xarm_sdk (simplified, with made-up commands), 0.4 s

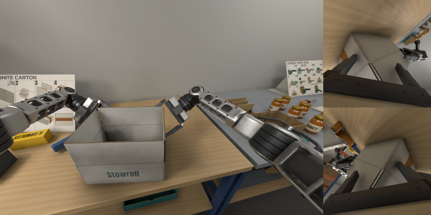R 528 10 113, -31 81 -50, -43 -59 -68, 110. L 526 231 112, -31 -81 -50, 43 -59 69, 110. Base. Camera 130 -1 423, 86 -1 -50, -1 -100 0
right.set_servo_cartesian([528.0, 9.6, 113.0, -126.5, 32.0, -0.3])
right.set_gripper_position(850)
left.set_servo_cartesian([525.8, 230.6, 112.1, 126.1, 31.8, 0.3])
left.set_gripper_position(850)
base.move(0.0, 0.0, 0.0)

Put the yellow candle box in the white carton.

right.set_servo_cartesian([526.7, -7.6, 149.1, -125.1, 30.4, 0.1])
left.set_servo_cartesian([525.6, 247.5, 148.3, 124.9, 30.5, -0.1])
base.move(-0.1, 0.0, 0.0)
